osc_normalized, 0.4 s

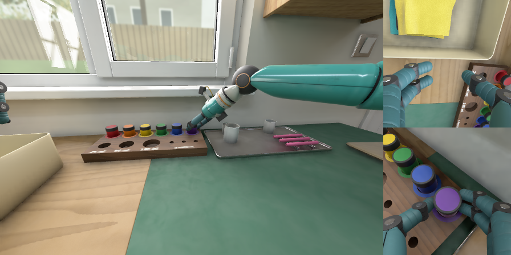R 639 -119 58, 53 48 -70, 68 -74 1, 32, tips 0 -25 145, 12 25 147, -12 24 147. L 446 264 163, 18 -1 -98, 98 0 18, 42, tips 0 30 145, 12 -29 147, -12 -29 147. Base. Head -12 22. Camera 199 -19 233, 91 -19 -37, -21 -98 0

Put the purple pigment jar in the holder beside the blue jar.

[0.000, 0.000, 0.000, 0.000, 0.000, 0.000, 0.47, 0.000, -0.065, 0.014, 0.000, 0.060, 0.012, 0.000, 0.060, 0.012, 0.000, 0.000, 0.000, 0.000, 0.000, 0.000, 0.34, 0.000, 0.000, 0.000, 0.000, 0.000, 0.000, 0.000, 0.000, 0.000, 0.000, 0.000, 0.000, 0.000, 0.000]
